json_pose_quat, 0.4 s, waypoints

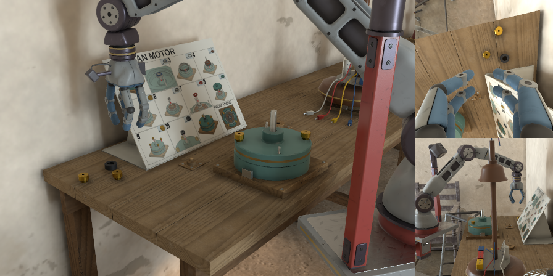R 718 525 149, 0 0 -100, 92 40 0, 33, tips 18 -25 147, 18 24 147, -18 24 147, -18 -25 147. Base. Camera -348 608 530, 90 -23 -38, -26 -97 0
{"arm": {"position": [0.718, 0.525, 0.149], "rotation": [0.001, 0.549, 0.836, -0.002], "gripper": 0.033, "thumb": [0.018, -0.025, 0.147], "index": [0.018, 0.024, 0.147], "middle": [-0.018, 0.024, 0.147], "ring": [-0.018, -0.025, 0.147]}, "base": [0.000, 0.000, 0.000]}

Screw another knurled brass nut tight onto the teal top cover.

{"arm": {"position": [0.723, 0.544, 0.039], "rotation": [0.001, 0.499, 0.867, 0.003], "thumb": [0.018, -0.025, 0.146], "index": [0.018, 0.025, 0.146], "middle": [-0.018, 0.025, 0.147], "ring": [-0.018, -0.024, 0.146]}}
